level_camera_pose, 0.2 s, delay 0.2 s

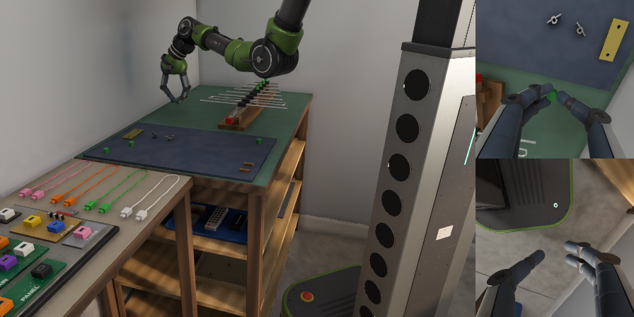R 599 705 1056, -4 99 11, -37 -12 92, 30, tips 0 -24 146, 12 23 147, -12 23 147. L -215 345 1233, -1 100 0, -99 -1 15, 5, tips 0 11 145, 12 -11 147, -12 -12 146. Base. Camera 1260, 0 42 91, 100 0 0
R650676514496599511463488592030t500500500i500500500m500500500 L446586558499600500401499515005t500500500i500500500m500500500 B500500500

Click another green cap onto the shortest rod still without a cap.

R650676514495599511463488592030t500500501 L469586581499600500405499532000t500492497i500506498m500505498
